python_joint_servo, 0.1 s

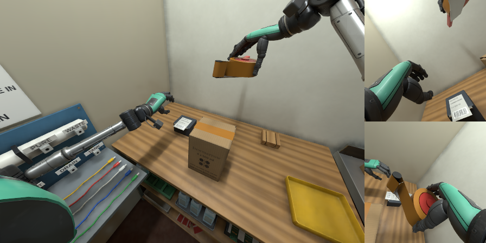R joints 90 17 -41 58 76 -79 -16, 637 -55 454, 14 22 -97, 63 73 26, 96, tips 15 -11 123, 21 109 123, 5 106 126, -12 105 122, -28 101 104. L joints 22 59 -26 114 1 -23 59, 592 236 260, 74 -18 -64, -62 16 -76, 40, tips 15 -19 124, 21 -74 125, 4 -75 125, -12 -75 122, -28 -77 109. Torso joints 342. Base. Head 16 35. Camera 103 25 563, 76 23 -61, 28 -96 -1
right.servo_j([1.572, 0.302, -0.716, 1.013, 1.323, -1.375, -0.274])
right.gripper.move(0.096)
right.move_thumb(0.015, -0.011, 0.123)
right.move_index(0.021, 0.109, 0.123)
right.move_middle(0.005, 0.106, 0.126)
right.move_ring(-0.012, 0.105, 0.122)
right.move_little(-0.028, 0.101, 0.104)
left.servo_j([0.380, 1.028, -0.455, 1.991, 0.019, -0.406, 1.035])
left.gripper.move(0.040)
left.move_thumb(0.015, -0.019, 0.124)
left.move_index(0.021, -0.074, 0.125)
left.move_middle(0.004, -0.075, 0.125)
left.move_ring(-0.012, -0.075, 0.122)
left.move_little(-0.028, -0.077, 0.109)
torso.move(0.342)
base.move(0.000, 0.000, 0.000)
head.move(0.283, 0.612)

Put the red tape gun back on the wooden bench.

right.servo_j([1.588, 0.300, -0.688, 1.034, 1.303, -1.401, -0.260])
right.gripper.move(0.089)
right.move_thumb(0.009, 0.011, 0.125)
right.move_index(0.019, 0.089, 0.128)
right.move_middle(0.007, 0.091, 0.127)
right.move_ring(-0.008, 0.095, 0.124)
left.servo_j([0.372, 1.037, -0.419, 2.016, 0.064, -0.408, 0.997])
left.move_index(0.021, -0.074, 0.126)
left.move_little(-0.027, -0.077, 0.109)
torso.move(0.316)
